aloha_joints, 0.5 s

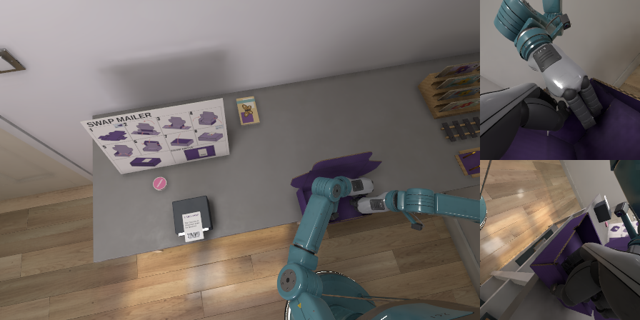R joints 52 38 -65 112 46 -66 -22, 459 -111 834, 30 -24 -92, 18 96 -19, 5, tips 14 37 122, 20 56 123, 4 57 123. L joints 53 3 -49 66 81 -60 -70, 505 -108 862, 12 -36 -93, 17 93 -34, 0, tips 35 -65 102, 21 -42 63, 5 -40 64. Torso joints 299. Base. Camera 386 373 1812, 34 -11 -93, -31 -95 0
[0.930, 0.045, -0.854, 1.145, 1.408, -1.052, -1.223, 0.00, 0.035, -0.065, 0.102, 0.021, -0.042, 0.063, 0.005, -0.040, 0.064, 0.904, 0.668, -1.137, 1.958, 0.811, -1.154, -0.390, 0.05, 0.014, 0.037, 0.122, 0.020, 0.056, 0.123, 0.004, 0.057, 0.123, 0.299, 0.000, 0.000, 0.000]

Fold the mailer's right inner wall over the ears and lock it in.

[0.906, 0.032, -0.846, 1.072, 1.426, -1.034, -1.313, 0.00, 0.034, -0.065, 0.102, 0.021, -0.042, 0.063, 0.006, -0.040, 0.065, 0.900, 0.668, -1.140, 1.942, 0.819, -1.145, -0.401, 0.00, 0.018, 0.055, 0.115, 0.020, 0.045, 0.119, 0.004, 0.053, 0.122, 0.298, 0.000, 0.000, 0.000]
